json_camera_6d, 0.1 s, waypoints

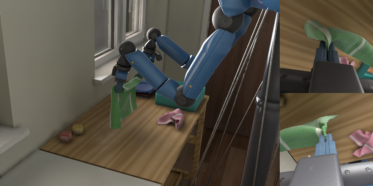R 4 -98 1771, -31 90 30, 59 -7 80, 3. L -99 -19 1565, -20 76 62, 14 -60 79, 7. Base. Camera 875, 4 -92 -39
{"right": {"position": [0.004, -0.098, 1.771], "rotation": [-0.742, -0.429, 0.515, 0.595, -0.067, 0.801], "gripper": 0.003}, "left": {"position": [-0.099, -0.019, 1.565], "rotation": [-0.970, -0.241, -0.017, 0.136, -0.600, 0.788], "gripper": 0.007}, "base": [0.000, 0.000, 0.000]}

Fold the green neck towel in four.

{"right": {"position": [0.004, -0.120, 1.763], "rotation": [-0.744, -0.427, 0.513, 0.592, -0.066, 0.803], "gripper": 0.000}, "left": {"position": [-0.098, -0.041, 1.556], "rotation": [-0.970, -0.241, -0.017, 0.135, -0.600, 0.788], "gripper": 0.005}, "base": [0.000, 0.000, 0.000]}
